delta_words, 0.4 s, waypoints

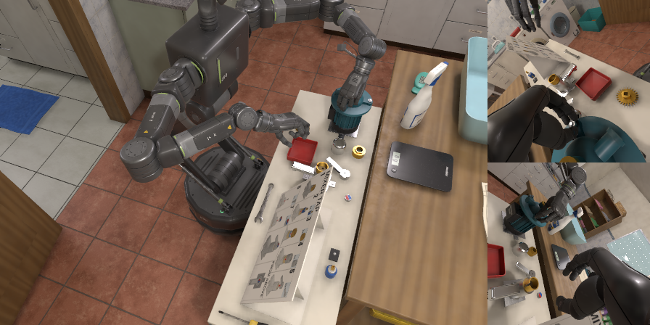R 129 912 718, 43 88 -18, 83 -31 47, 35, tips 15 22 124, 23 72 126, 6 72 125, -10 40 66, -21 39 59. L 335 1002 949, 0 100 1, 58 -1 82, 7, tips 15 -35 124, 24 -56 125, 6 -57 125, -9 -40 61, -21 -39 55. Base. Camera 1976, -3 82 57, 100 4 0

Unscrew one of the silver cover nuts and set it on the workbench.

R right 0 open 1t500499500m500500500r499500500l500499500 L near 1 tipnear 1 ccw 42 close 7t501495499i499503499m499503499r499499498l500499498 B500500500
